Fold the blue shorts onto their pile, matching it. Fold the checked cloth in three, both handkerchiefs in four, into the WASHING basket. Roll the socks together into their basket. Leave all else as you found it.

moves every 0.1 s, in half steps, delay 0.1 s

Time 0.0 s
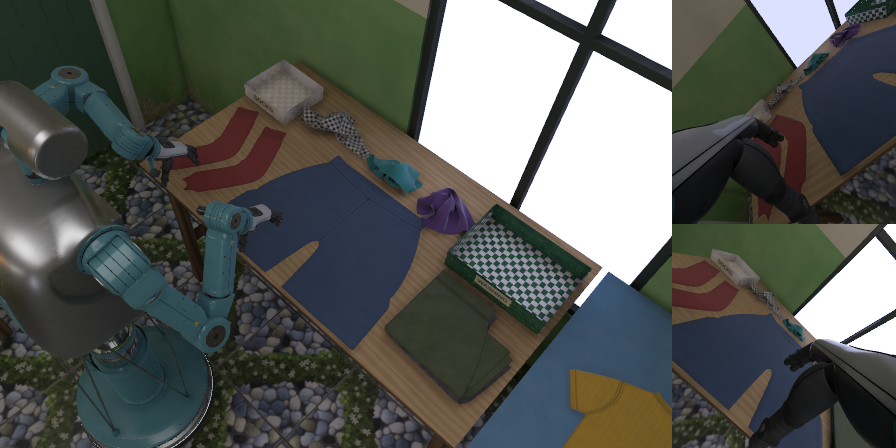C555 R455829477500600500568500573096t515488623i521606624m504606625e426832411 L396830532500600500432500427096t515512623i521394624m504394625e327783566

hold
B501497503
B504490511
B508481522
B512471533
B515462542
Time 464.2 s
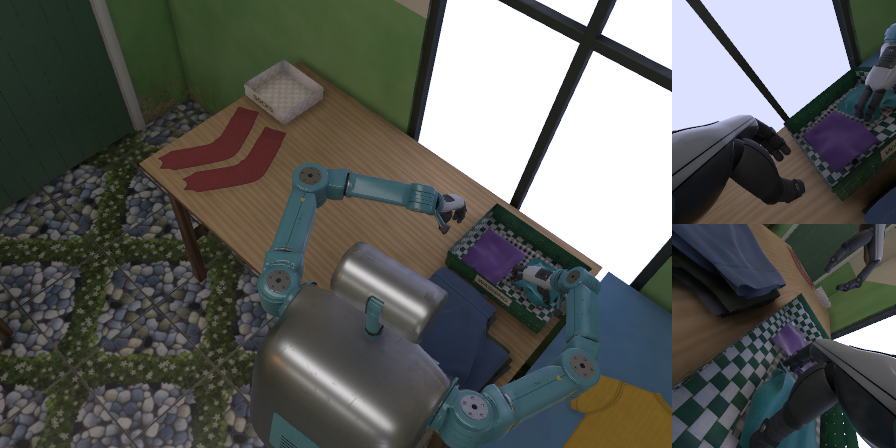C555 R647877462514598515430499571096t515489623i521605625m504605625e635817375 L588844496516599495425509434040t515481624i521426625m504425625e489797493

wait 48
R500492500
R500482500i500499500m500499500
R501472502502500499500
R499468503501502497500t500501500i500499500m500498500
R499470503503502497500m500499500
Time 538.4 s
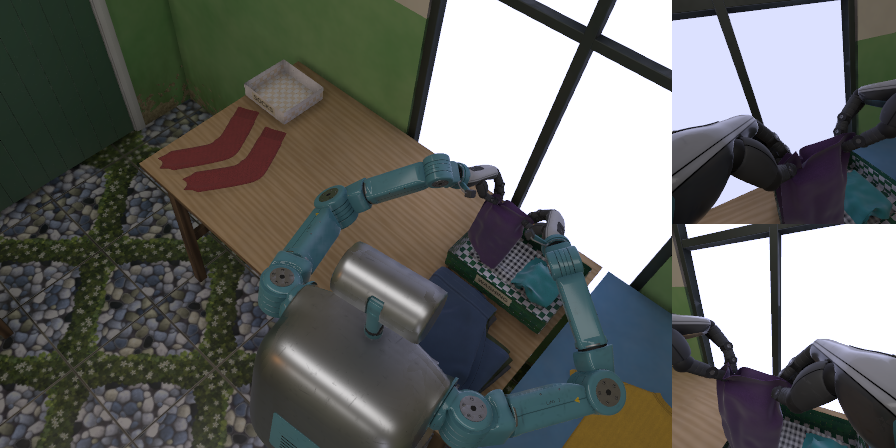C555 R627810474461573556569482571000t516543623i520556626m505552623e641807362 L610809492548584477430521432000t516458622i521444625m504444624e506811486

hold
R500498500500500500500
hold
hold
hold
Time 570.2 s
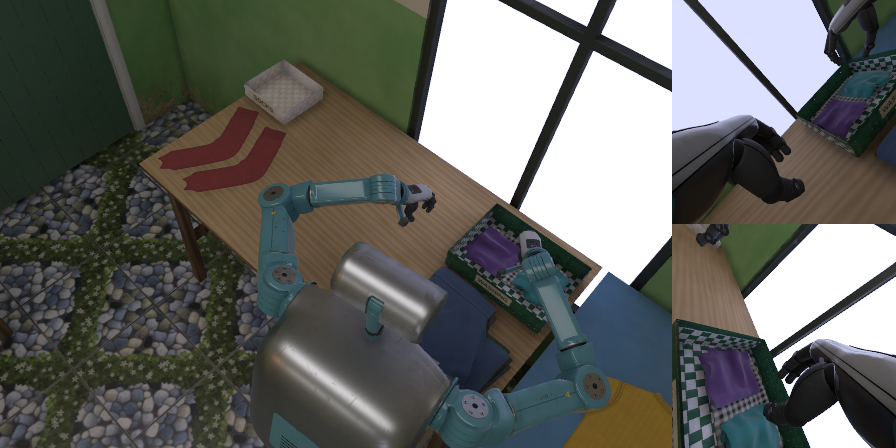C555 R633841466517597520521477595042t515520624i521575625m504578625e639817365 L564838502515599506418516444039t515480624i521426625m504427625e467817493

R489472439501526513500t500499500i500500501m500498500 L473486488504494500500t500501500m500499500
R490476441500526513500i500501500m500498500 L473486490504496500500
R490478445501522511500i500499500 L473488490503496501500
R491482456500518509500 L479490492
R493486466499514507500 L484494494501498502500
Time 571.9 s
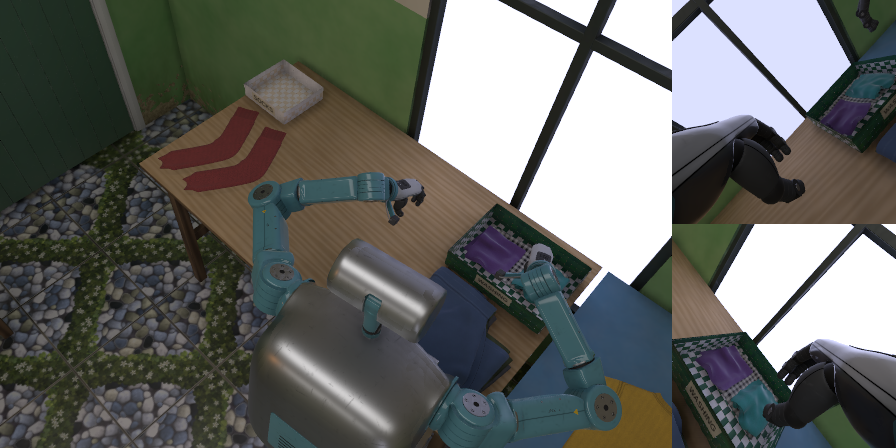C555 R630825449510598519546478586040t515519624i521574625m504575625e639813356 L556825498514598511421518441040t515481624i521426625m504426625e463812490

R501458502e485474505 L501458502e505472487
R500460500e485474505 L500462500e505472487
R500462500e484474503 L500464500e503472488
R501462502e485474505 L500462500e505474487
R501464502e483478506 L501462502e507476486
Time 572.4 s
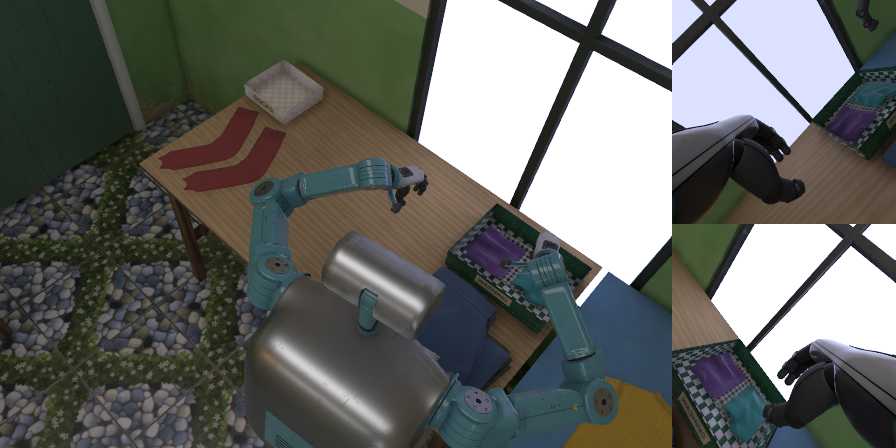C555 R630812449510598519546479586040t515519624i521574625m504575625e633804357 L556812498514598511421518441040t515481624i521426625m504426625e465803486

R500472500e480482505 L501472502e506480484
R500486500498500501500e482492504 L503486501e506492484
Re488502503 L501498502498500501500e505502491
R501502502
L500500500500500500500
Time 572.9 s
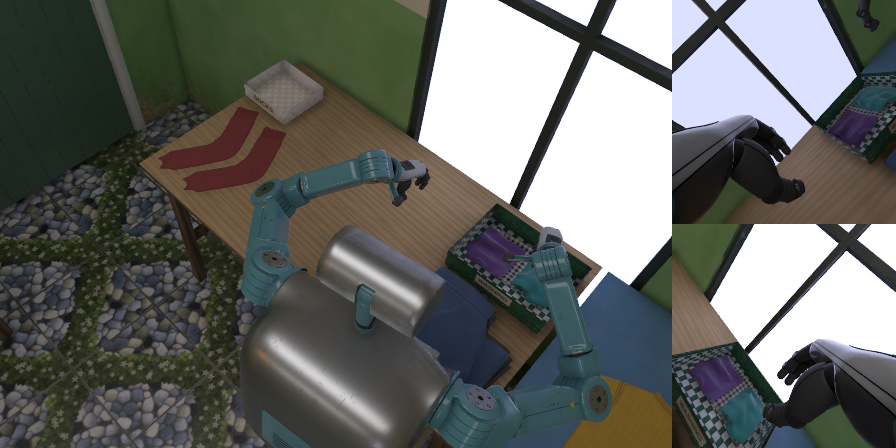C555 R630809449510598518546480586040t515519624i521574625m504575625e630803358 L556809499514599510421517441040t515481624i521426625m504426625e466801483

hold
hold
R494502501500498500500 L498502501500502500500
R483506501500492500500 L495506504500504500500
R465512501499484498500 L493510508501508502500
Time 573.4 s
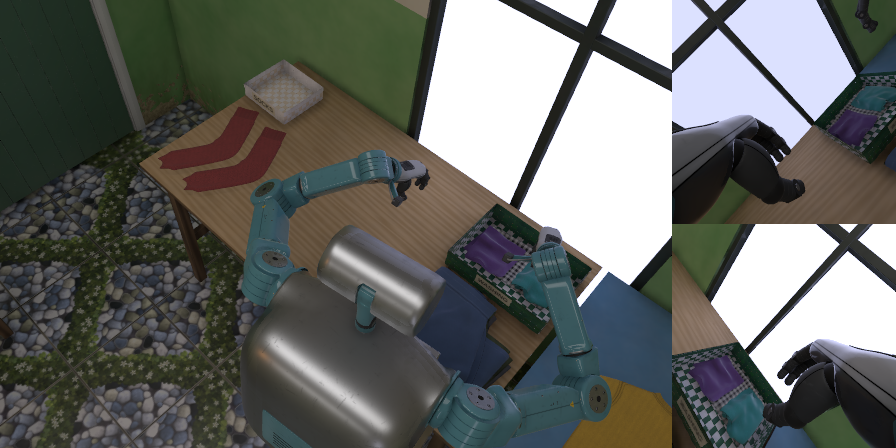C555 R628809449509598518544479587040t515519624i521574625m504575625e630803358 L556809499514598510420517442040t515481624i521426625m504426625e465802483

R453516499499478498500 L489514509501510502500
R444518502497474499500 L486518513499512503500
R439520502497472499500 L484522514498514501500
R437522502498470501500 L484522514498514501500
R435522502498468501500 L484522512499514503500t500499500i500501500m500501500
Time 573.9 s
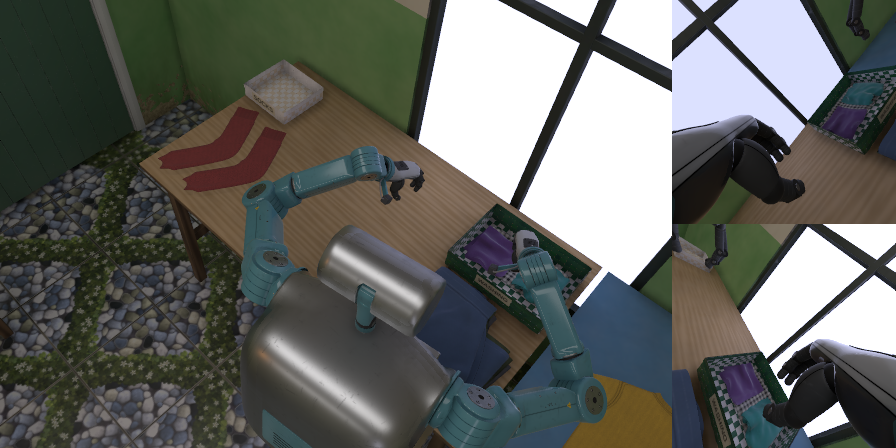C555 R613814450506598519522480596040t515519624i521574625m504575625e628807358 L552814502514599508414516452040t515481624i521426625m504426625e459803482

R435522502498470501500t500502500i500499500 L484522514501514502500
R435522503497470499500t500507499i500496500m500498500 L483522515501514502500
R437522502497470499500t500502500i500499500m500499500 L483520515499516503500
R436522501497470499500t500499500 L484522514499516503500
R436522501498470501500i500502500 L486522513499514503500
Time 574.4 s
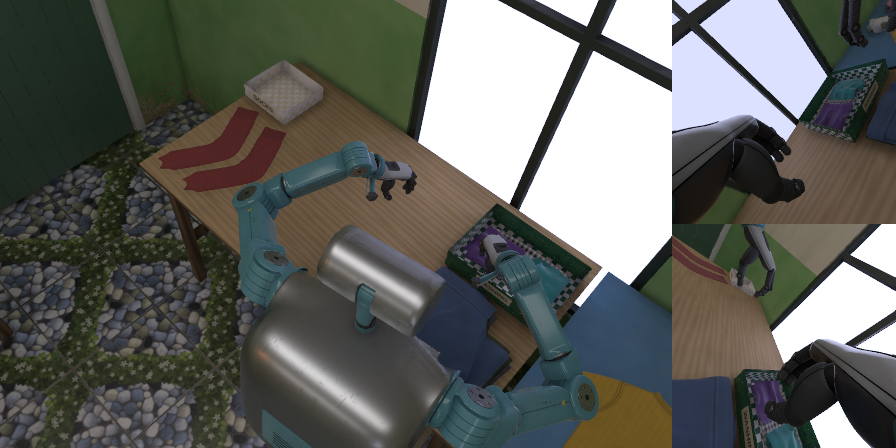C555 R598820450502598518497482598035t515523624i521572625m504573625e626809359 L548820506512599506408514463038t515480624i521427625m504427625e455803481

R435522503496470502500 L484522514499514503500
R435522503497470499500 L484522514500514500500
R435522503497468499500 L484522514500514500500
R436522501498468501500 L484520514499514503500
R437522502498470501500 L484520514499514503500
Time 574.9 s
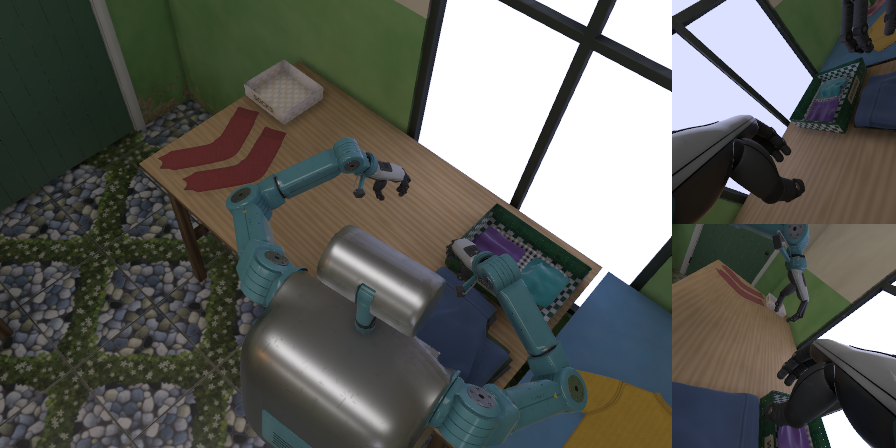C555 R578826451498599515467485593038t515520624i521574625m504574625e622813365 L543826509511599504403512477038t515480624i521427625m504427625e450804480

R437522502497470499500 L484522514499514503500
R437522502497470499500 L484522512499514503500
R435522502498470501500t500503500i500499500 L484522514501516502500
R435522503498470501500t500507499i500496499m500498499 L484522514501516502500
R435522503497470499500t500502500i500499500m500499500 L484522514499514503500
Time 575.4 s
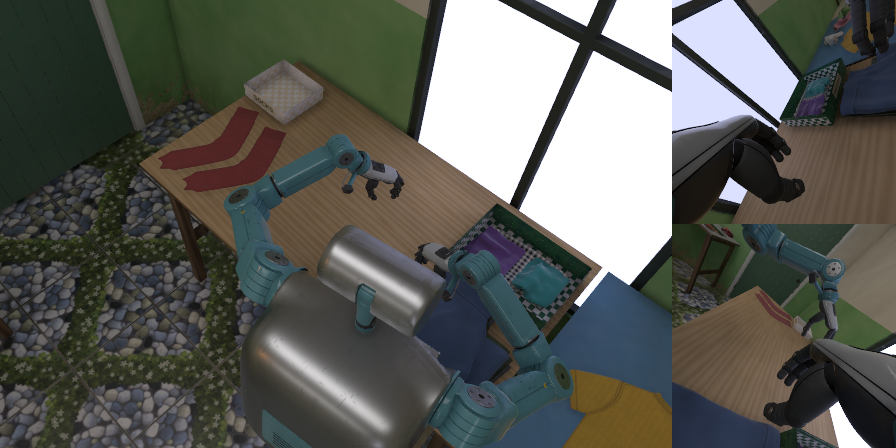C555 R561833451494599512442487581035t515523624i521572625m504573625e617815372 L539832513510599502401510491038t515480624i521427625m504427625e449804480

R437522502497470499500t500498500i500501500m500500501 L484522514499514503500t500499500
R436522501498470501500i500501501m500500501 L484522512499514503500i500501500m500501500
R436522501498470501500 L484522512499514503500
R437520502497472499500 L486522513501514502500
R442518503497474499500 L488520512500514500500
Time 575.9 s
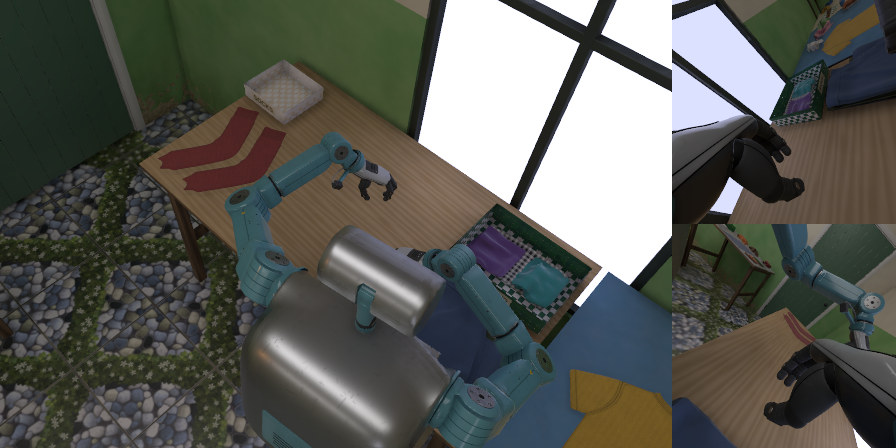C555 R544838451492599508422489562037t515521624i521572626m504573626e609817381 L535838516508600501400508504037t515479624i521428625m504427625e450805480

R453516502498478501500 L489516509498510501500
R463514502500482500500 L490512507499508503500
R476508500500488500500 L494506505
hold
L500500500
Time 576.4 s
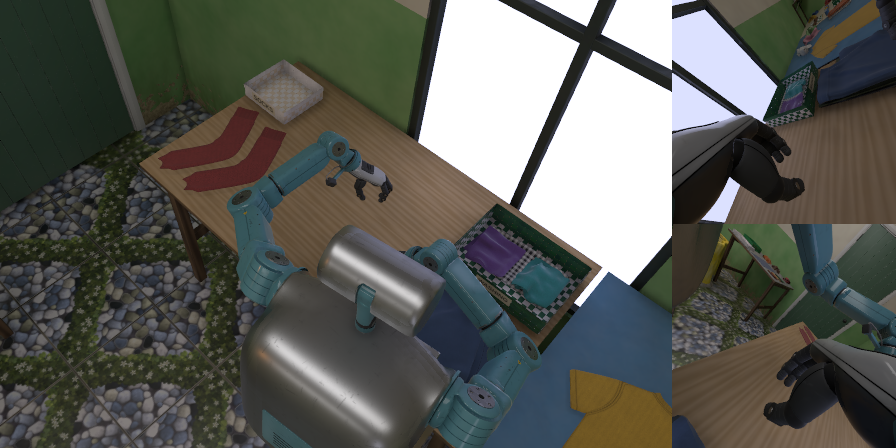C555 R535841452492599506414490551037t515521624i521572626m504573626e604817386 L533841518507600500401507510037t515479624i521428625m504427625e451805480

hold
hold
B500502500
B499505498
B498509497
B496514495
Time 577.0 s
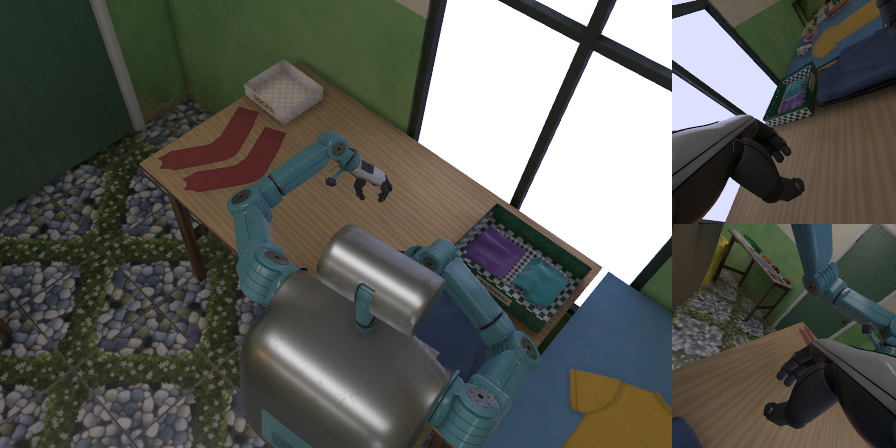C555 R535841452491599506415490551037t515521624i521572626m504573626e602817386 L532841519507600500401507510037t515479624i521428625m504427625e450805481

B495519494
B495523493
B494527491
B493531489
B492536488
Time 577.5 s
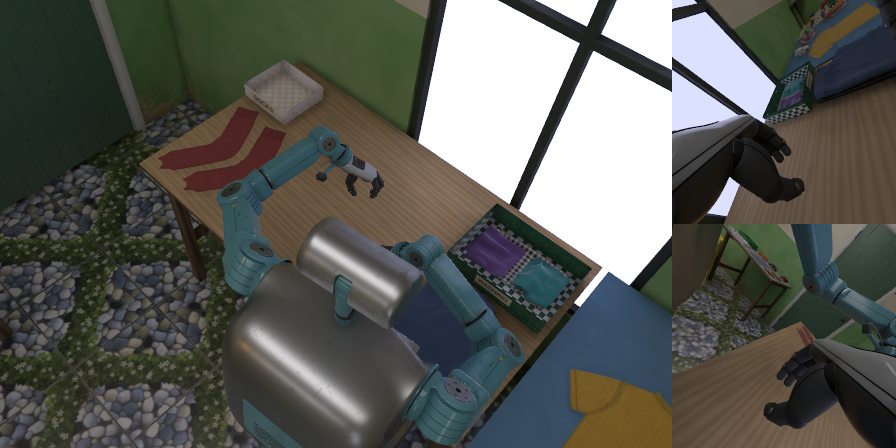C555 R526841457492599506416490554037t515521624i521572626m504573626e590817389 L525841523507600499401507513037t515479624i521428625m504427625e441805489

R498500501 B491540487
B490543486
B489546485
B488550484
B488553482
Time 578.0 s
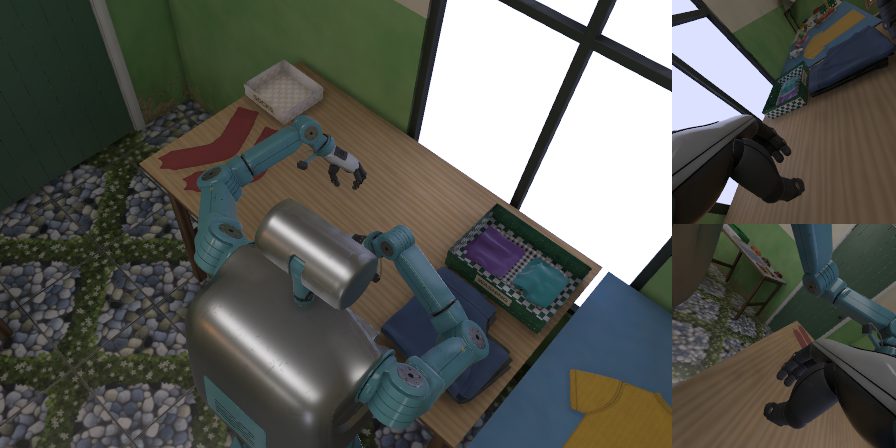C555 R511841465492599506419490558037t515521624i521572626m504573626e573817394 L513841531507600499402507518037t515479624i521428625m504427625e429805500

B488556481
B487559481
B486562480
B486564479
B485565478
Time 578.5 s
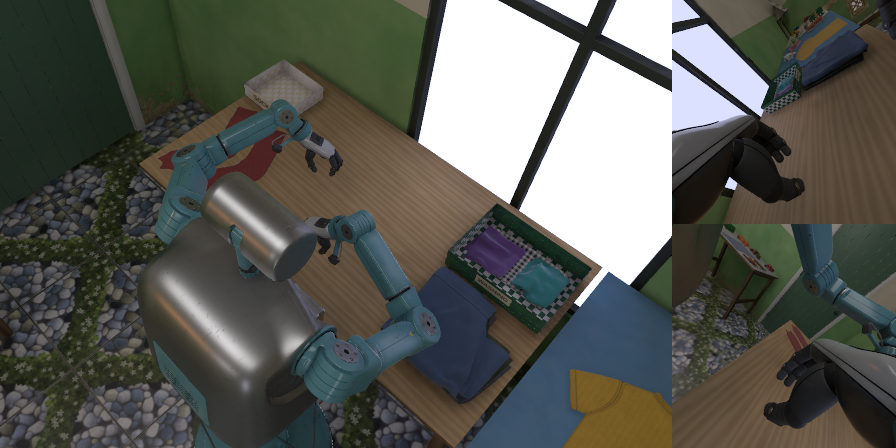C555 R486841480492599507424490564037t515521624i521572626m504573626e540817406 L494840546507600499404507526037t515479624i521428625m504427625e405805524

B485567478
B485569477
B485570477
B484570477
B484571477
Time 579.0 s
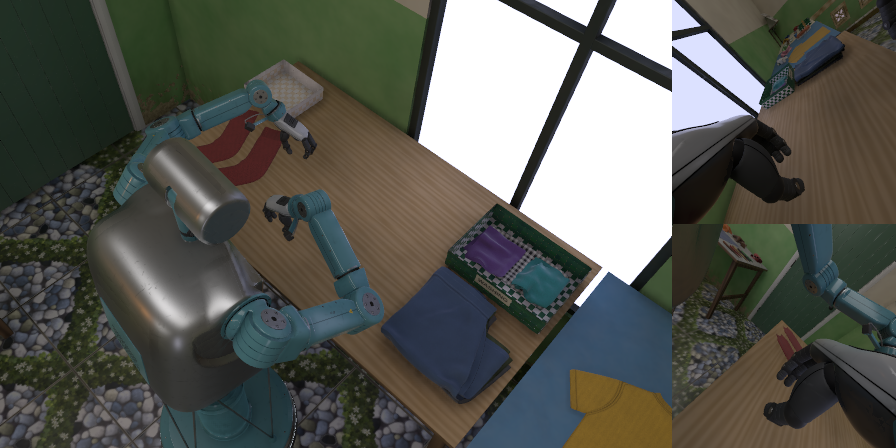C555 R461841500493599508430490571037t515521624i521572626m504573626e508817420 L475841564507600498406507534037t515479624i521428625m504427625e384805550

B484571476
B485571476
B485571477
B484570477
B484569477
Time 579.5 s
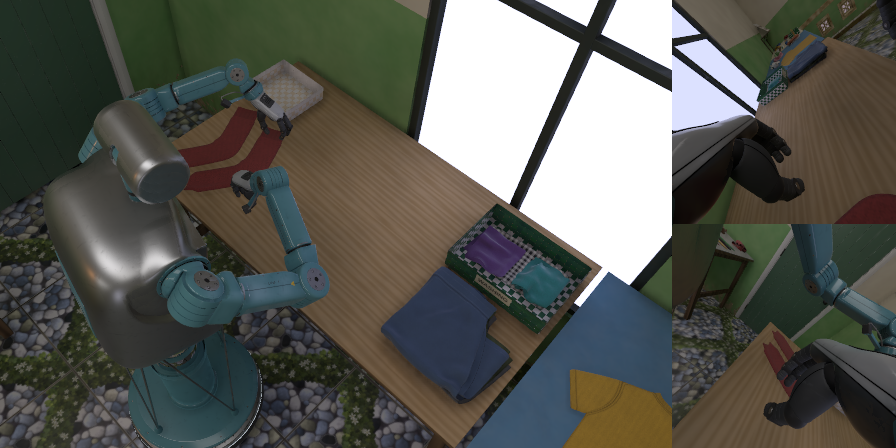C555 R440841519494599508436490576037t515521624i521572626m504573626e483817434 L459841583506600497409507542037t515479624i521428625m504427625e369805573

B485568478
B486567478
B486565479
B486562479
B486559480
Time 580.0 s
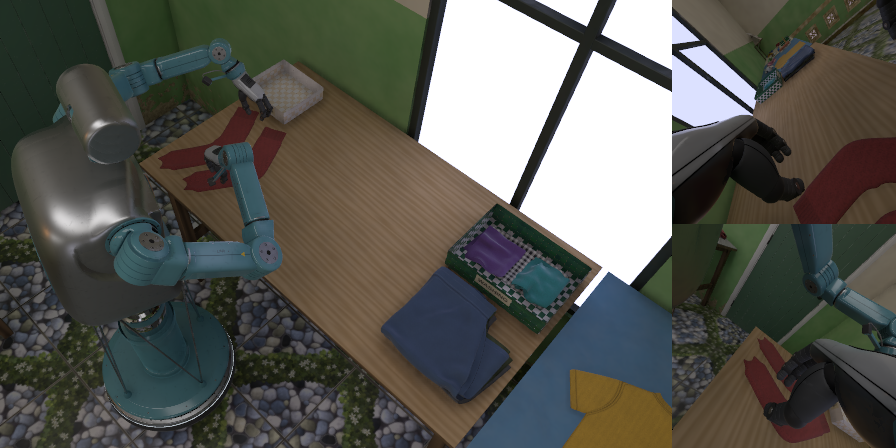C555 R419841542495599509443490581037t515521624i521572626m504573626e454817453 L443841603506600497413507549037t515479624i521428625m504427625e353805602

B487557481
B488555482
B488552483
B489548484
B490544485
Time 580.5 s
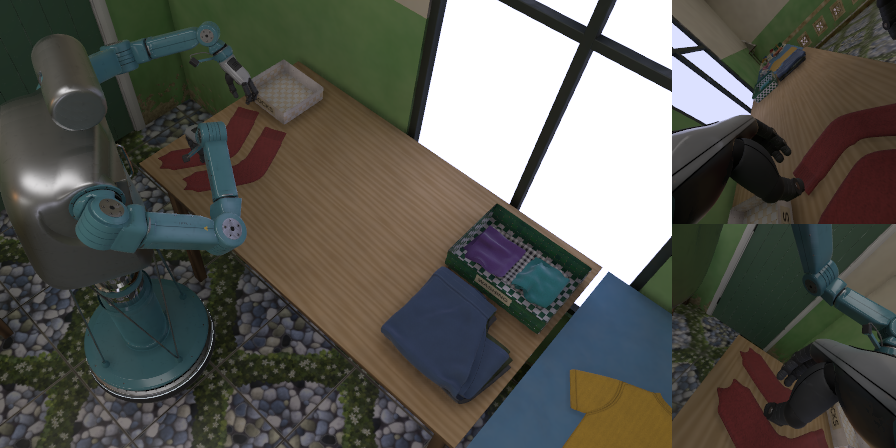C555 R401841564495599509449490586037t515521624i521572626m504573626e428817474 L431841623506600496418507556037t515479624i521428625m504428625e340805631

B491541487
B491537488
B492533489
B493529490
B494525492
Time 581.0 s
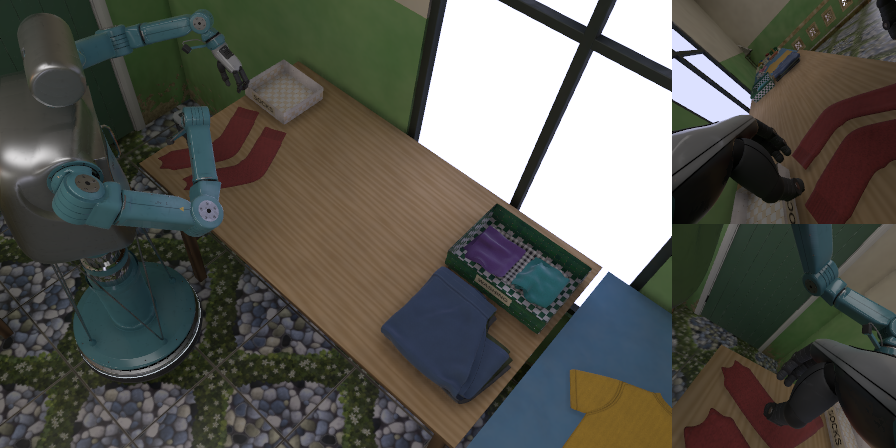C555 R392841578496599509454490588037t515521624i521572626m504573626e415817486 L424841636506600496420507560037t515479624i521428625m504428625e334805647

B495520494
B496516495
B498511496
B499507497
hold
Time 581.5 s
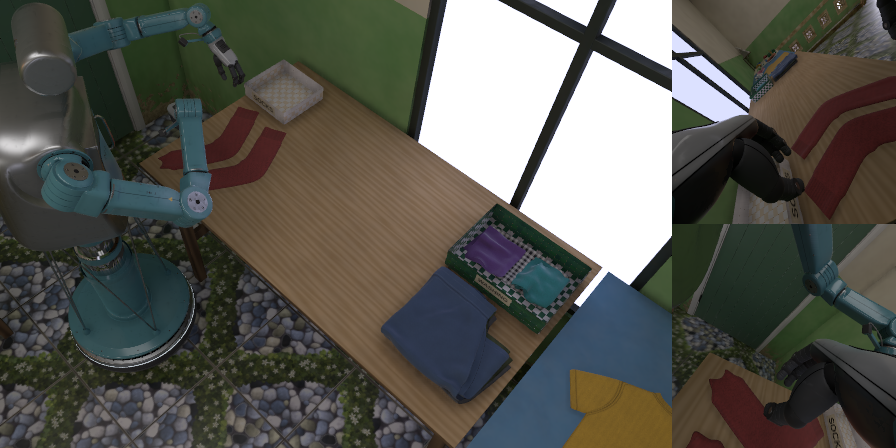C555 R388841584496599509455490589037t515521624i521572626m504573626e410817491 L421841641506600496422507562037t515479624i521428625m504428625e332805653

hold
R498502501 L500502500
R489518505499496498500 L503518501
R477536513497494499500 L504536505
R465554519495490498500 L508556507501498502500
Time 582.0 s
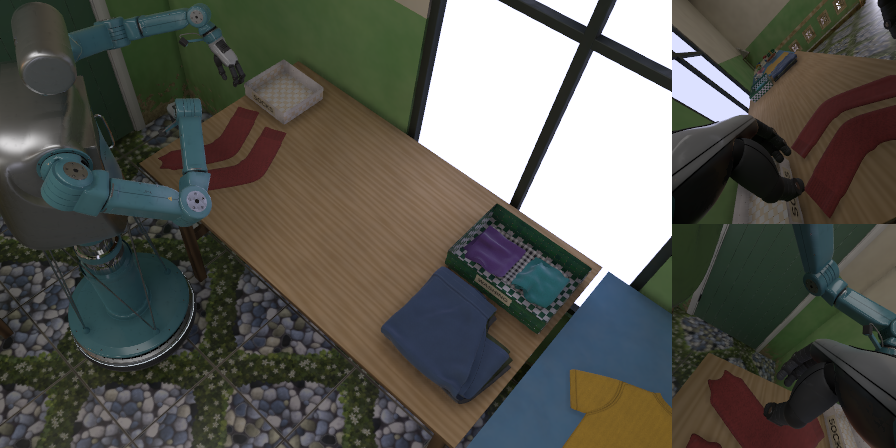C555 R386844585496600509454490588037t515521624i521572626m504573626e408818493 L422843642506600496422507562037t515479624i521428625m504427625e332807653

R455564523495486498500 L510568508501496502500
R454570524494484496500 L510574508
R455572523494484496500 L509572509503498501500
R463566519496484495500 L508566507503496501500
R470560516497486497500e484502527 L506562504
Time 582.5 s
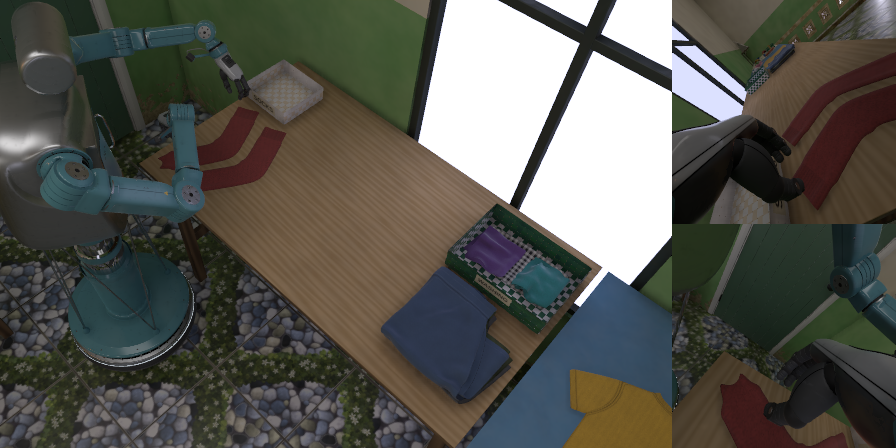C555 R375861591498600503443497582037t515521624i521572626m504573626e401823502 L424861644504600497420505560037t515479624i521428625m504428625e336813648

R477554513497488497500e495492522 L504556500
R481548511497492499500e498490521 L503550501
R485542507499494498500e499492516 L501542502
R489536505499494498500e495496513 L503536501
R495530503 L500530500
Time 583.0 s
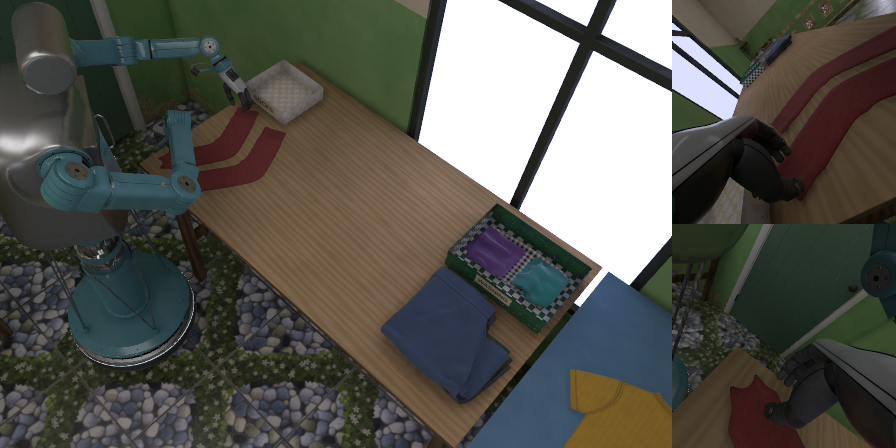C555 R370875593500600500436500576037t515521624i521572626m504573626e400821507 L425875644504600497420505559037t515479624i521428625m504428625e338817644

R498526501 L500526500
R500520500 L500520500
R500516500 L500514500
R500510500 L500510500
R500506500
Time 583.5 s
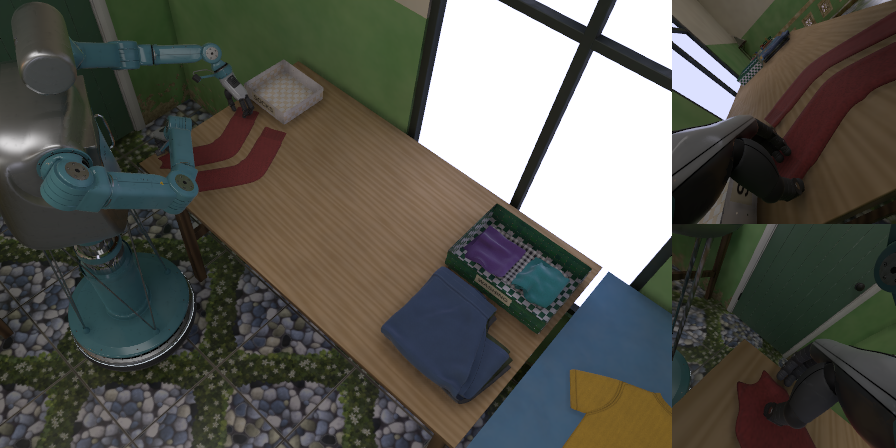C555 R369880594500600500435500576037t515521624i521572626m504573626e398823507 L425880644504600497420505559037t515479624i521428625m504428625e339818642

L500504500
hold
Rt500501501 Lt499500500
hold
Rt500503501i500498500m500498500 Lt499498500i500502500m500502500
R499504503t500504499i500496499 L498504501t500493499i500504500
Rt500504500i500497500m500497500 L497504503t501486497i500509498m500504499
R497504503t500506499i500497500 L497504503t501478495i499513497m500507498
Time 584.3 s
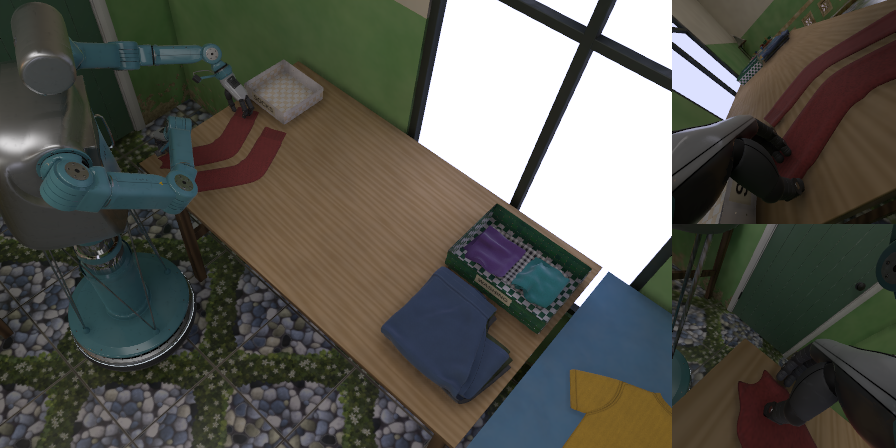C555 R369880594500600500435500576033t515522625i521570625m504571626e397823508 L425880645504600497420505559032t515477624i521430625m504429625e339818642

R497504503t501511498i500495499m500497499 L496504502t501481495i499512497m500507498
R497504503t502519495i500489497m500494498 L496502502i499509498m500506499
Rt502521494i500487496m500493498 L495500504t500493498i500506499m500505499
R499502503m500494498 Lt500497500m500504500
R499500503i500494499m500495499 L496500502t500496499i500505499m500504500
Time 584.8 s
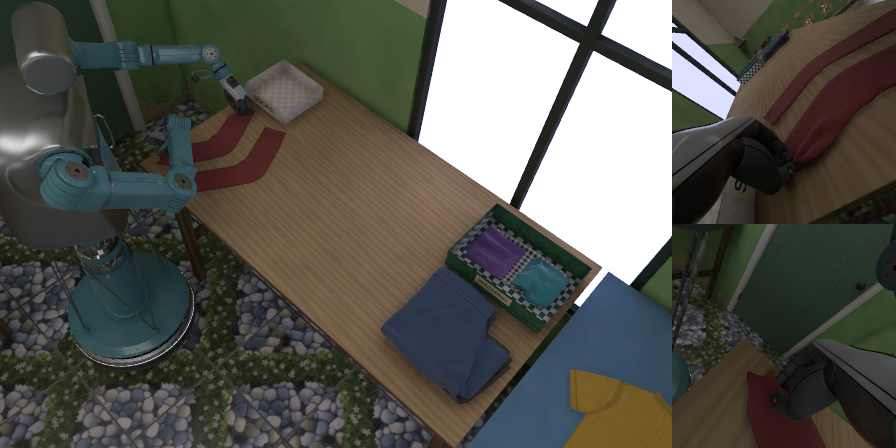C555 R368881595500600500435500576008t516539621i521559623m504565624e397823509 L424881645504600497420505559003t516457620i520443623m504437623e339818642

R497500503t500506498i499495499 L496500502t500496499
Rm500497500 Lt500499500i500503499m500502500
Rt500505499 Lt499502501i500501500
Rt500504499i500495499m500498500 Lt499503502m500500501
R498498501 L499500503i500500501
Rt501506498i500493498m500497499 Lt500499500i500502500m500501500
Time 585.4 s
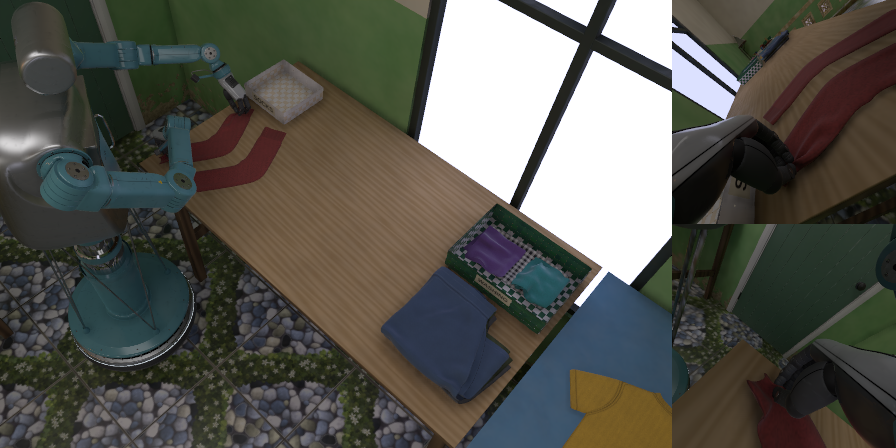C555 R368881595500600500435500576000t516543621i520557623m504560623e396823509 L423881646504600497420505559003t516460622i521443623m504441624e338818643

R499500503t501509497i500492497m500497499 Lt501492497i500506498m500503499
Rm500497499 L498502501t501490496i500508497m500505498
Rt501510496i500491497m500497499 Lt501488495i500508497
hold
L500500500t501488495i499508497m500504499
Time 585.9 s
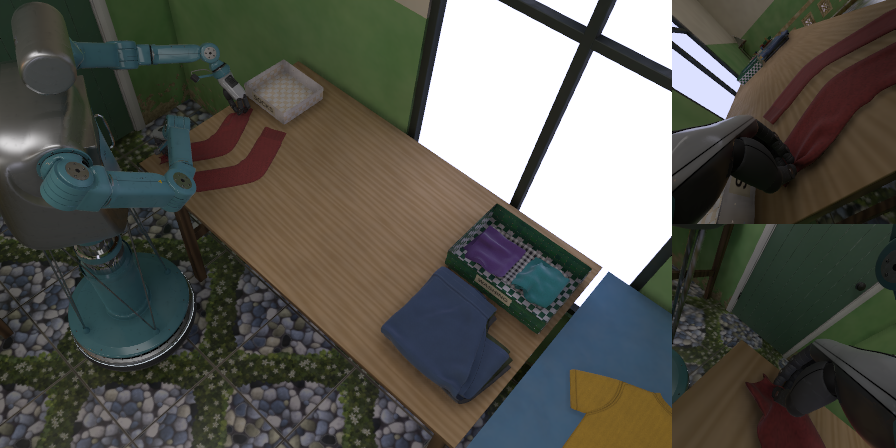C555 R368881596500600500435500576000t517543621i521557624m504557623e396823509 L423881646504600497420505559000t516459622i521445624m504443624e338818643

R500498500t501511496m500497500 L500498500
Ri499490497 Lt501487495i499509497
R500496500 L500498500
Rt501512495i499489496m500496498 Lm501504499
Ri499489496 Lt502486495i500510496
Rt501513495m500496499 Lm500505498
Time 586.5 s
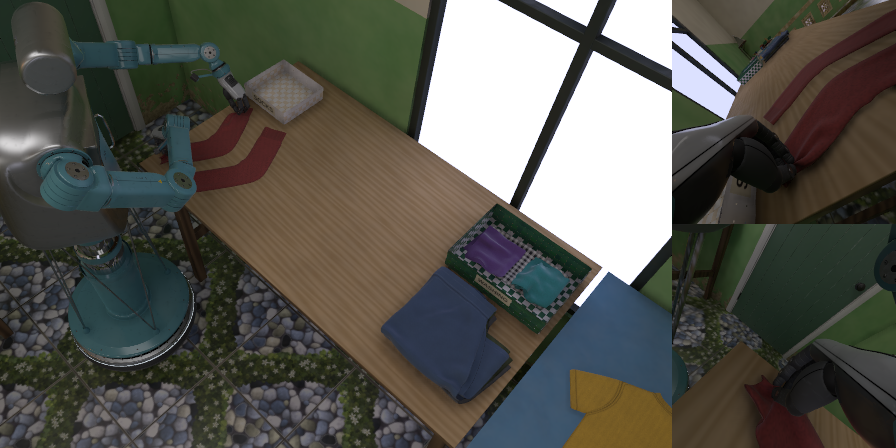C555 R368880596500600500435500576000t516543622i521556625m504556623e397823509 L423880646504600497420505559000t516458622i521444624m504444624e338818643

hold
Li500511496m500505498
Rt501514495i499488496 Lt501486494
L502498499i499511496
R505492496m500496498 L505492496t501485494
R509482491t501515494i499487495 L508482490500502500500m500505498
R515470484501500502500m501495498 L515472484500506500500
R519464480 L519462480500506500500i499512495
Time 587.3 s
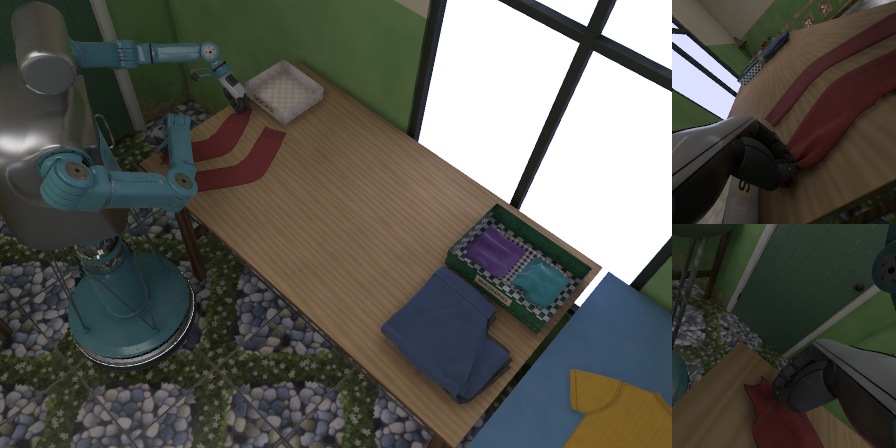C555 R369878594500600500435500576000t516543623i521556625m504555624e399822507 L424878645504600497420505560000t516457622i521444625m504446624e339817643

R525458478503500501500 L524458476500506500500
R526456475m500496498 L526458475500508500500
R527458472501500502500 L527456472500508500500
R529458471 L529458471501506502500
R529460471501500502500 L530460469501506502500
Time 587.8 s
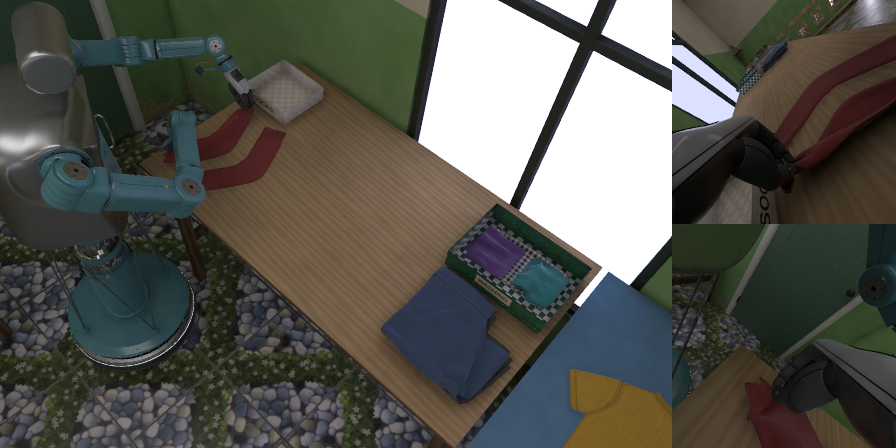C555 R375868588499600502435498576000t516543623i521556625m504555624e405819501 L430868639504600497424505565000t516457622i520444625m504446624e343814643

R529460471 L530458471501506502500
R529460471 L530458471500506500500
R529458471501500502500 L529460471500506500500
R527458472 L528458470500506500500
R525458473 L529456471
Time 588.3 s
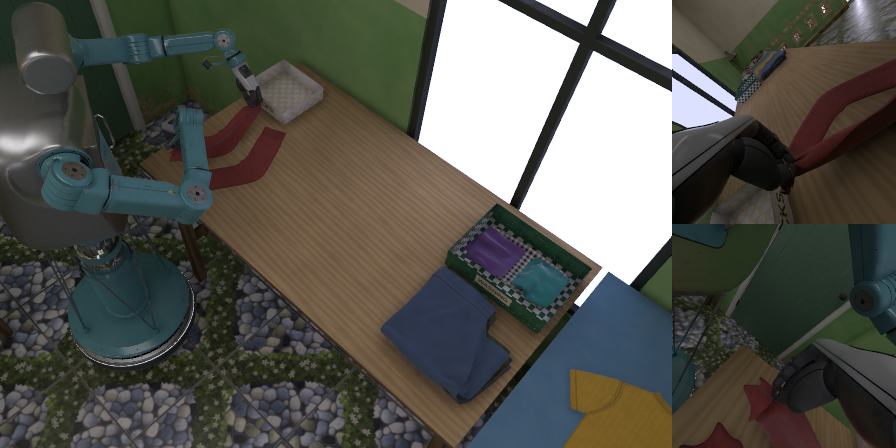C555 R383855580498600503435496576000t516543623i521556625m504555624e412814491 L439856630503600497428504569000t516457622i520444625m504446624e353809640

R525456473e521472479 L529456471500504500500
R526456475 L525456473
R522458477 L524458476500504500500
R519462480 L523462478e524472491
R517468484 L518468481500502500500
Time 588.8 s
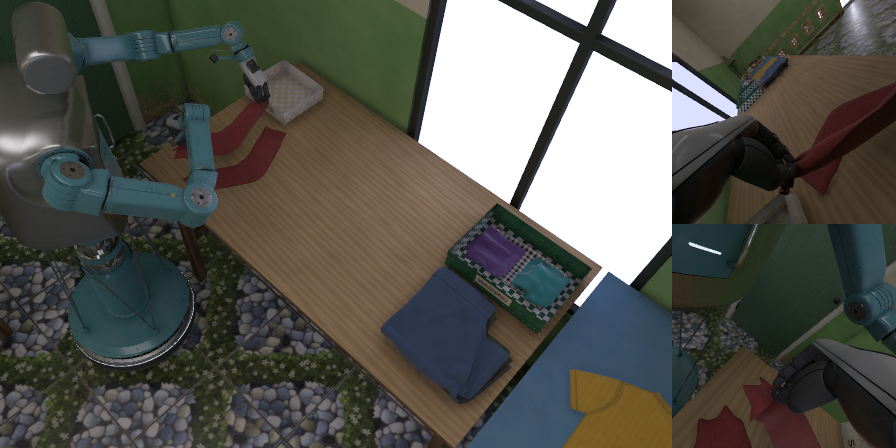C555 R390844573498600503435496576000t516543623i521556625m504555624e417808485 L446844623503600497431504572000t516457622i520444625m504446624e361802636

R512478488 L512476488
R506488493 L506488493
hold
L500500500
hold
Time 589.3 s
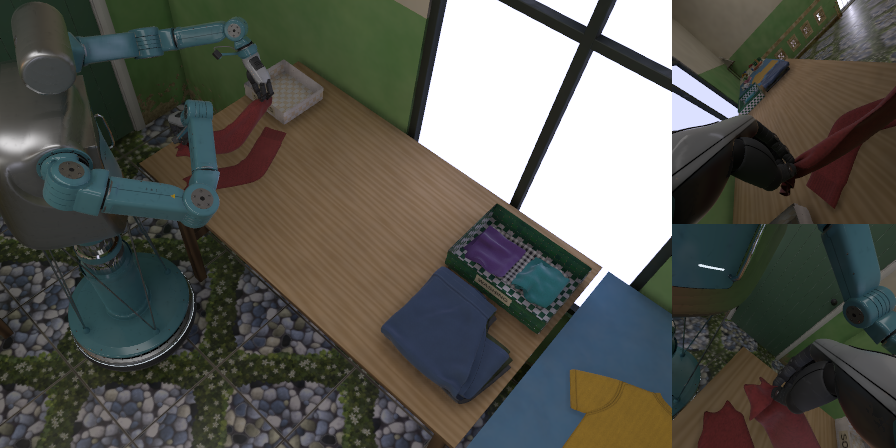C555 R392840571498600503435496576000t516543623i521556625m504555624e418806484 L448840621503600498431504572000t516457622i520444625m504446624e362800636

hold
hold
hold
hold
hold
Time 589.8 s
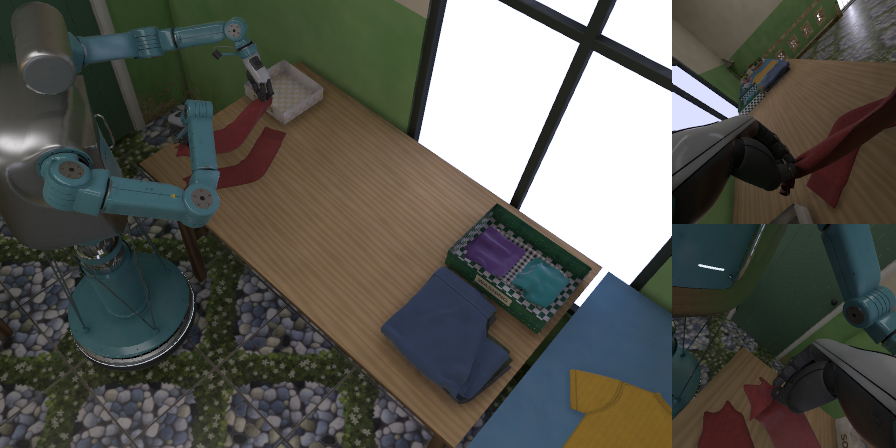C555 R392840571498600503435496576000t516543623i521556625m504555624e418806484 L448840621503600497431504572000t516457622i520444625m504446624e362800636

hold
hold
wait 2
R513500490 L512500488498500496500
R525500478 L524500476497498493500
R539502465497500499500 L536500464497498488500
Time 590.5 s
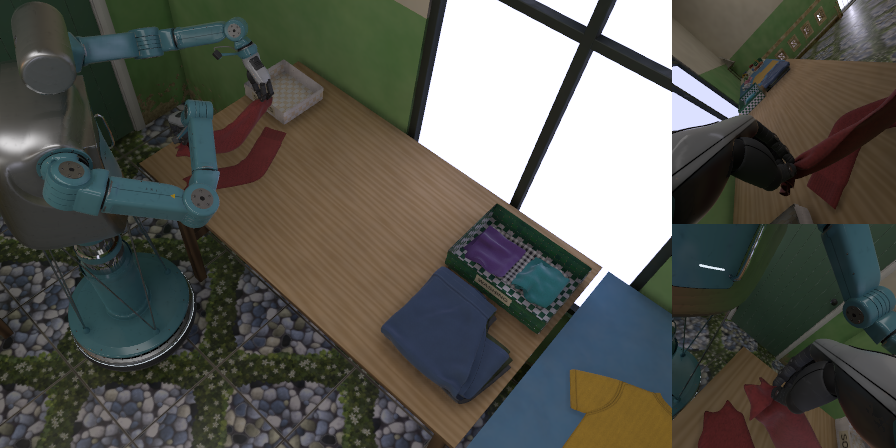C555 R393840571498600503435496576000t516543623i521556625m504555624e418806483 L449840620504600497431505572000t516457622i520444625m504446624e363801635

R546502457 L545502455496496486500
R547502454497500499500 L546504452494496483500
R547504454497500499500 L546504452493496481500
R541504459497500497500 L541504459493496481500
R537504465 L534506464493496481500
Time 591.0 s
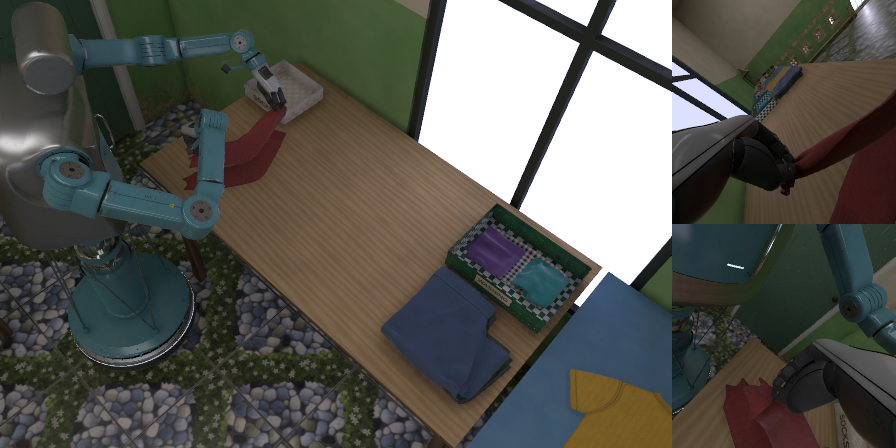C555 R404840560499600501435498576000t516543623i521556625m504555624e419805473 L460841608517598493430517569000t516457622i520444625m504446624e367803628

R531508472497500497500 L528510470495496485500
R526512475497500497500 L525512473497496488500
R521516479497500497500 L523514478498498490500
R519520480497500497500 L519520480496498491500
R517524484496500495500 L517524484496498491500
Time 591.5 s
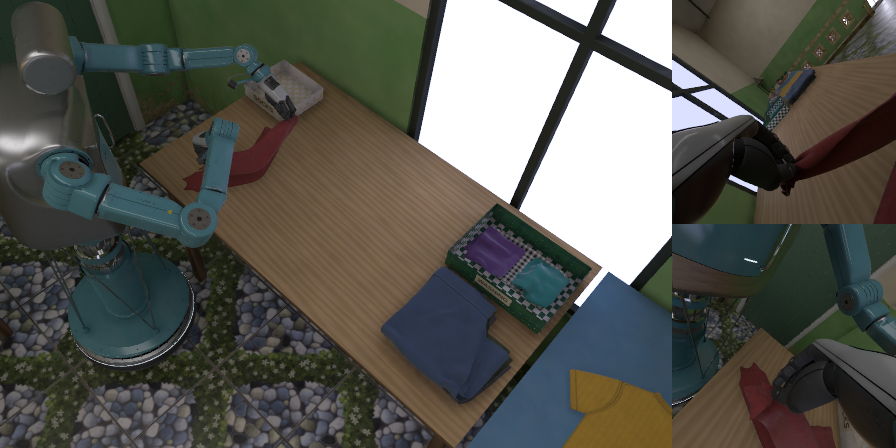C555 R413843551501600498435502576000t516543623i521556625m504554624e418804466 L469843600530595489431530566000t516457622i520444625m504446624e369807621

R513526490 L510526489497498493500
R505526496497500497500 L505526496497498495500
R496526502497500497500 L499526503
R490526511497500497500 L492528510
R483530516e499506516 L485530516498500501500
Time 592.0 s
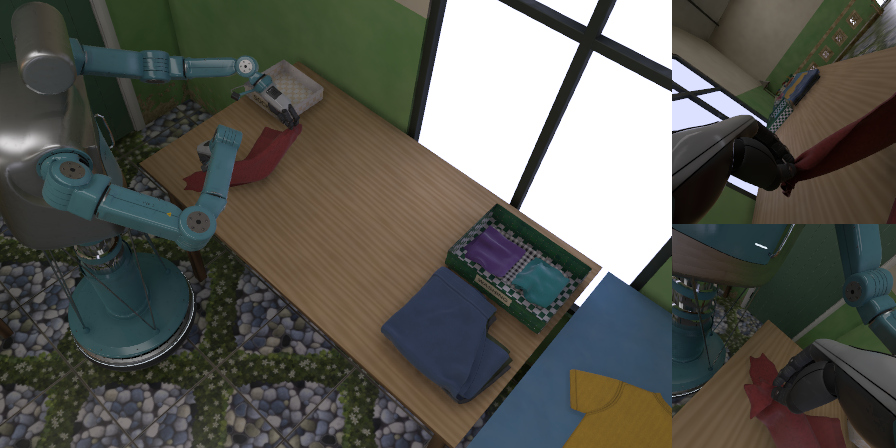C555 R414850550504600495435506576000t516543623i521556625m504554624e417807467 L471850598535593487432534564000t516457622i520444625m504446624e369810618

R479532521497500499500 L479532521
R478530523498500496500 L475532522498500501500
R472530526 L476530524498500501500
R472530526499500498500 L475530527
R476530524497500497500 L476530524499500503500
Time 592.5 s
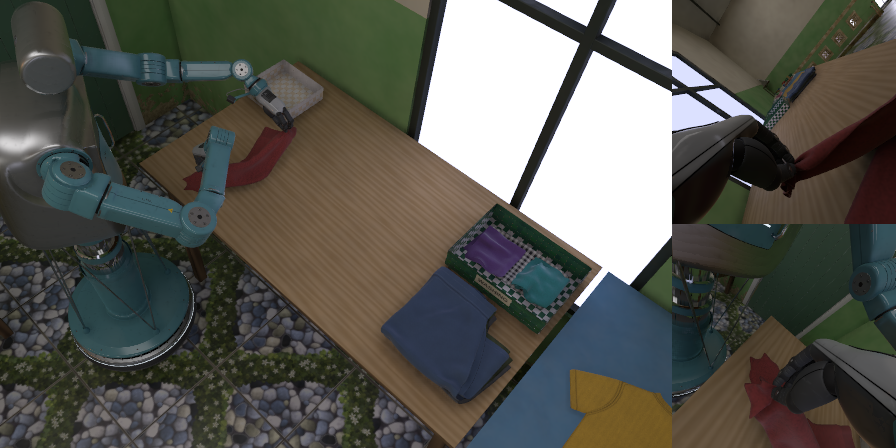C555 R408859556506600493435509575000t516543623i521556625m504554624e416810473 L465859604534593486431535564000t516457622i520444625m504446624e363815621

R477528522 L477528522499500503500
R477528522499500498500 L479528521499500503500
R479526521499500498500 L481526520499500503500
R481526520497500497500 L482526519499498503500
R481524520497500497500 L481526520500498504500
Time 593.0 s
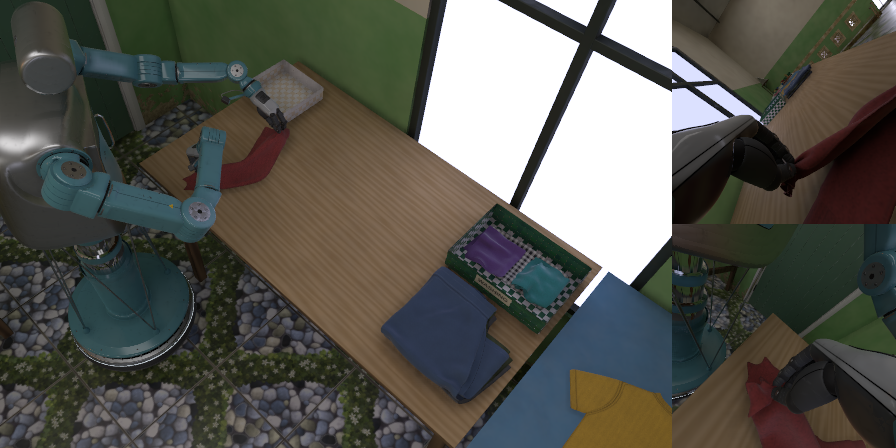C555 R402866561508599491435512575000t516543623i521556625m504554624e414813480 L459866610532594485430534563000t516457622i520444625m504446624e360818623

R481524520 L481524520
R478524519499500498500 L482524517499500503500
R481524520498500496500i499486495 L482524517497500503500
R481522520497500497500 L481522520
R480520518 L482520519499498503500
